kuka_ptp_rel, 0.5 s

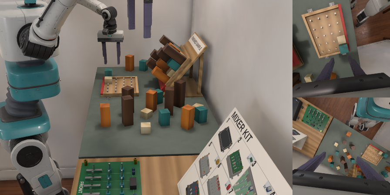R joints -22 139 46 92 -45 99 -145, 403 -278 392, 0 0 -100, 0 100 0, 128. L joints 115 41 -124 104 -81 73 -61, 471 238 106, 5 9 -99, -89 45 -1, 58. Torso joints 395. Camera -79 -1379 675, 38 82 -42, 91 -42 1

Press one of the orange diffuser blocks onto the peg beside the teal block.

R: PTP_REL {A1 0.04, A2 -0.04, A3 0.00, A4 0.06, A5 0.00, A6 0.00, A7 0.03}
L: PTP_REL {A1 -7.48, A2 -1.55, A3 5.09, A4 -28.18, A5 6.13, A6 3.52, A7 -42.28}
